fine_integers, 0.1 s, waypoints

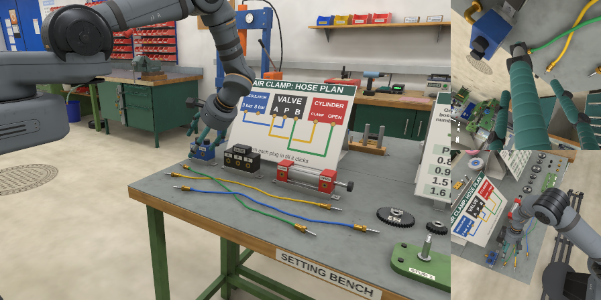R 583 -41 956, 11 62 -78, -13 -77 -63, 91. Camera -158 -671 1283, 77 54 -34, 57 -82 0
58282,-4084,95620,-24529,2114,-794,9052

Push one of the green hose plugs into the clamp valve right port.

58200,-3877,94469,-24604,1777,-889,6417
